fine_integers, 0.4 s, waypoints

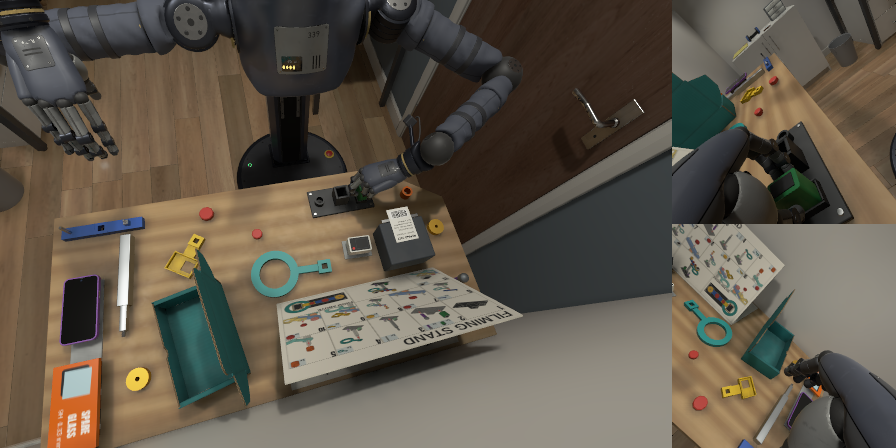R 340 -380 332, 0 0 -100, 98 17 0, 96, tips 15 -12 123, 21 106 124, 4 106 125, -13 107 122, -28 104 102. L 407 112 54, 0 -17 -99, 0 99 -17, 30, tips 15 -23 124, 24 -68 126, 6 -68 126, -10 -42 56, -22 -41 52. Base. Camera 750 -140 784, -33 20 -92, 24 96 12
33992,-38041,33232,20197,24055,-73,9600,1497,-1207,12306,2110,10568,12423,396,10635,12532,-1253,10671,12162,-2815,10438,10222,40669,11205,5420,32,-31304,2617,2986,1506,-2278,12445,2394,-6773,12558,588,-6753,12575,-995,-4234,5645,-2181,-4126,5182,0,0,0

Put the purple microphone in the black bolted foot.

33991,-38064,33230,20167,24022,-6,9600,1492,-1200,12307,2112,10564,12424,394,10632,12533,-1256,10667,12163,-2816,10435,10223,40673,11179,5717,33,-31296,2758,4426,1499,-1524,12443,2393,-7784,12551,589,-7816,12571,-995,-4034,6245,-2104,-3839,5761,-1,0,0
